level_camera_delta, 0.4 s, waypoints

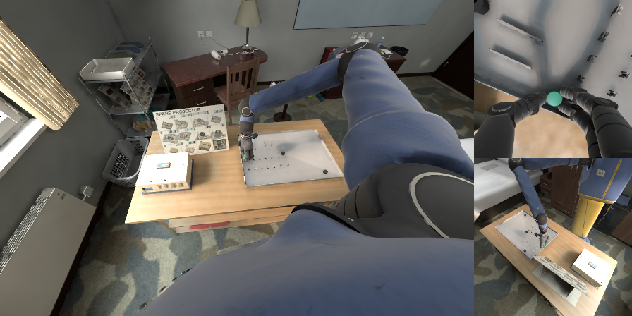R 50 818 638, 0 100 0, 46 0 -89, 22, tips 0 -23 177, 15 22 178, -15 21 178. Base. Head -26 53. Camera 1645, 0 80 60, 100 0 0

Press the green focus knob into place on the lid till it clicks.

R500500500500500500482t500522490i500484494m500483493 B500500500
